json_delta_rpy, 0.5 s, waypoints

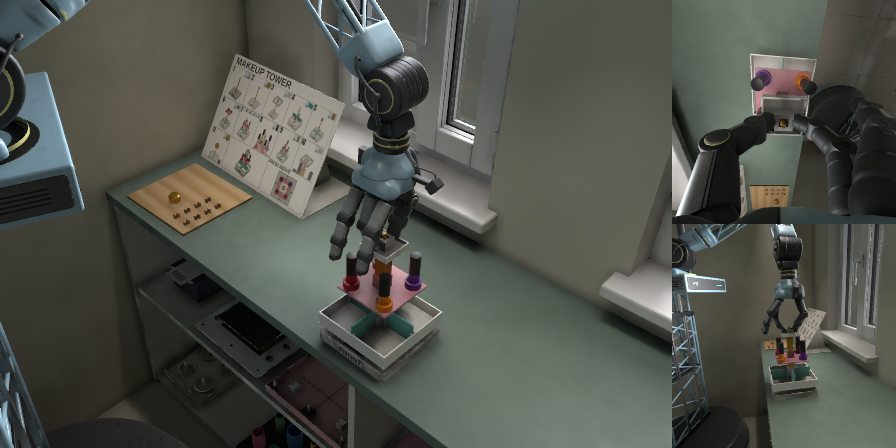R 650 -179 264, -2 -2 -100, -93 -37 3, 20, tips 0 -23 175, 30 94 176, 0 20 178, -30 95 177. Base. Camera 165 -1034 1009, 33 73 -59, 91 -41 0

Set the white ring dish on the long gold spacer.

{"arm": {"position": {"x": 0.0, "y": 0.3, "z": -1.2}, "rotation": {"roll": 0.0, "pitch": -0.1, "yaw": 0.0}, "grip": 0.04, "thumb": {"thumb_x": 0.0, "thumb_y": 12.1, "thumb_z": -4.1}, "index": {"index_x": 0.0, "index_y": 0.1, "index_z": -0.1}, "middle": {"middle_x": 0.0, "middle_y": -18.0, "middle_z": -6.0}, "ring": {"ring_x": 0.0, "ring_y": -0.1, "ring_z": 0.1}}, "base": {"forward": 0.2, "left": 0.0, "turn_left": 0.0}}
